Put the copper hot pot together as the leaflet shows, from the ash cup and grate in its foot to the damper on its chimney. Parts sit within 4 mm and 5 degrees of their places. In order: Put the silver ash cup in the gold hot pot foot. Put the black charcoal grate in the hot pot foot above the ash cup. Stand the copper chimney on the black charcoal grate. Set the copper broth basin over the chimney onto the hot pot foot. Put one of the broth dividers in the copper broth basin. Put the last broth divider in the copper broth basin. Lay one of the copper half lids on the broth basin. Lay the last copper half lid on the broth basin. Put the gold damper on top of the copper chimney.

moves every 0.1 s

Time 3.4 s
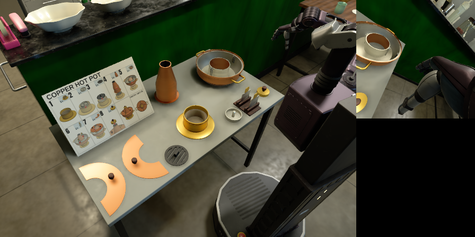C549 R628667524500600500457500590081t513490603i518589604m503589605r489590602l476588586e700642481

R499500499
Rm500499500
Ri498500500m500484499r500491501l500498501
Ri496500500m500463488r500464495l502480506
Ri496500500m501454468r502447472l505455497
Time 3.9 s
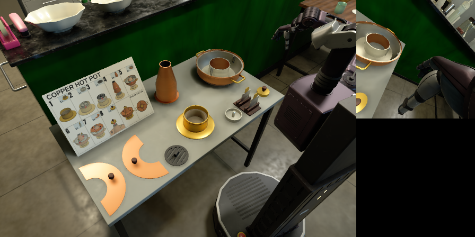C549 R628667524500600500457500590072t513490603i515589604m503560598r489563601l478574591e700642482

Rm502466464r502458456l506449473
Rm501486475r502482464l503470461
Rl501491472
Rm500499495l500501487
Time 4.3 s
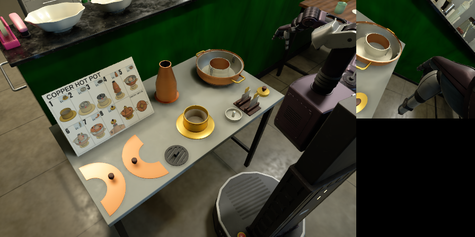C549 R628667524500600500457500590060t513489603i513588604m505537566r491533559l482532554e700642482

Rm500500496r500501496l501500495
R499497499
R499493499r500500498e501494499
R499487499e501488499
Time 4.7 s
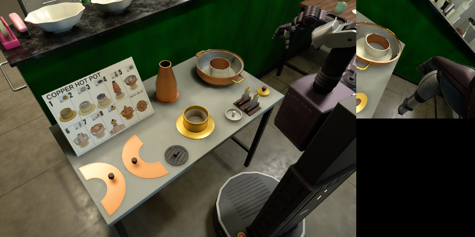C549 R628665524500600500457500590061t513489603i513588604m505537563r492534556l482532550e700641482

R499481499e501484500
R500477499e500480500
R500475499e500478500
R499475499e500477500
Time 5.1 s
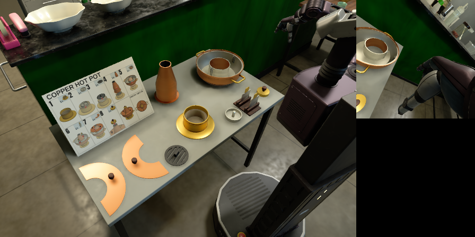C549 R628656524500600500457500590061t513489603i513588604m505537563r492533556l482532550e700633482

R499475499e500476500
R499477499e501476499
R499477499e501477499
R499479499e501480499
